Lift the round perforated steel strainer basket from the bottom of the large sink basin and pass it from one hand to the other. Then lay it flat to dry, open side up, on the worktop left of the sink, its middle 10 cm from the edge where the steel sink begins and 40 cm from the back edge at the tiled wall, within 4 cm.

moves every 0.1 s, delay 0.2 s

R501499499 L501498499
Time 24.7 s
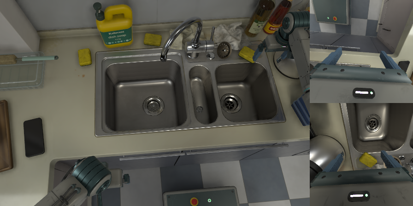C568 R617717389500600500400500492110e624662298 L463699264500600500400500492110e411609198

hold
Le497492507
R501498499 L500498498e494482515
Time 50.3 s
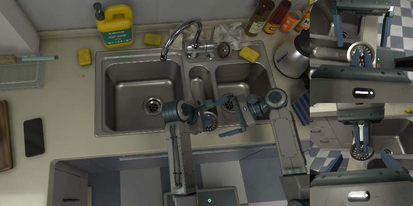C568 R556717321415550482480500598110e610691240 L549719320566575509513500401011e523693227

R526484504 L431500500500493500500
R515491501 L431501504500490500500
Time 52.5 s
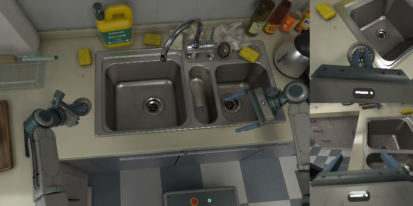C568 R568710323415550482480500598110e622693243 L425727340537574556584500446011e442667227

L478527503500498501500
L489522501
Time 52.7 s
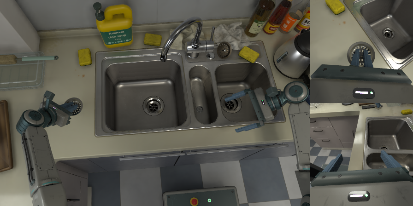C568 R568710323415550482480500598110e622693243 L415731341535574557586499449011e441665233

L495514500
L499507499
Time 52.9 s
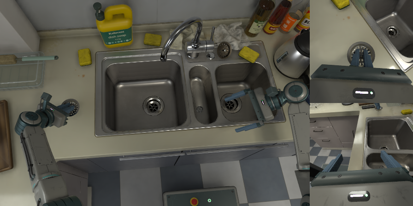C568 R568710324415550482480500598110e622693243 L412736342534574558586500450011e442665239

hold
hold
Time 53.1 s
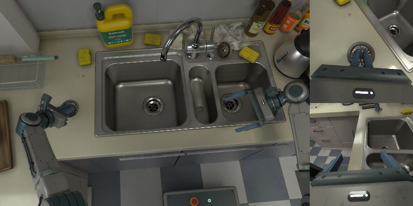C568 R568710323415550482480500598110e622693243 L411739342534574558586500450011e443665242

hold
hold
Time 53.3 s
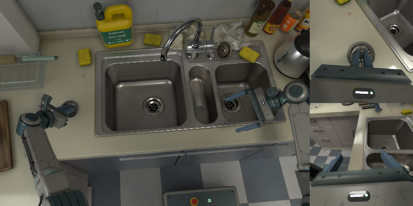C568 R568710323415550482480500598110e622693243 L411739342534574558586500450011e444664243

hold
R501499500
L502498499
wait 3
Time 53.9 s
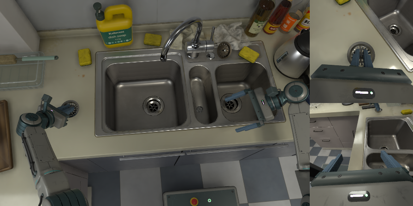C568 R568710324415550482480500598110e622693244 L411739342534574558586500450011e444664243

L501498499500500500511
hold
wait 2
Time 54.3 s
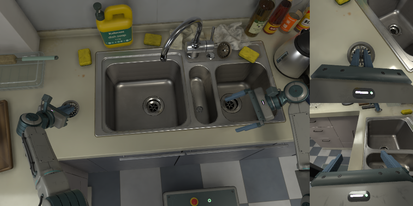C568 R568710324415550482480500598110e622693244 L411739342534574558586500450011e444665243

hold
hold
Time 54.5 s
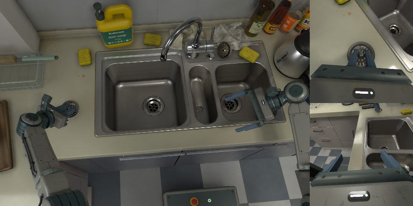C568 R568710324415550482480500598110e622693244 L411739342534574558586500450022e444665243

L500494496
L496487491
L492475484
